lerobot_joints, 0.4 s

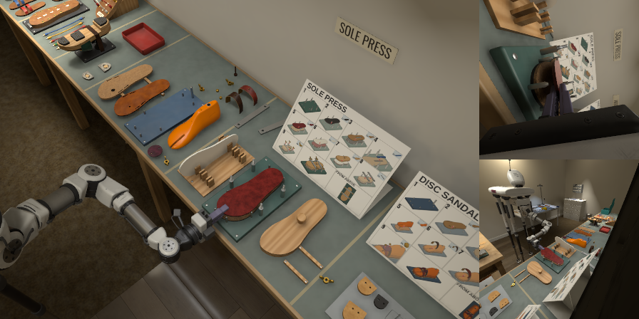R joints -30 65 106 113 25 -86 -3, 806 -224 899, 100 -1 -8, 8 -1 100, 4. Torso joints 640. Base. Camera 415 -735 2043, 40 44 -80, 73 -68 -1
{"j1.pos": -30.3, "j2.pos": 65.2, "j3.pos": 106.3, "j4.pos": 112.9, "j5.pos": 24.6, "j6.pos": -86.5, "j7.pos": -3.5, "grip.pos": 4, "t1.pos": 640.4, "forward.pos": 0.0, "left.pos": 0.0, "turn_left.pos": 0.0}

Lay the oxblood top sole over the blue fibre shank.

{"j1.pos": -30.0, "j2.pos": 64.4, "j3.pos": 107.8, "j4.pos": 111.1, "j5.pos": 27.7, "j6.pos": -86.1, "j7.pos": -5.3, "grip.pos": 18, "t1.pos": 640.4, "forward.pos": 0.0, "left.pos": 0.1, "turn_left.pos": 0.0}
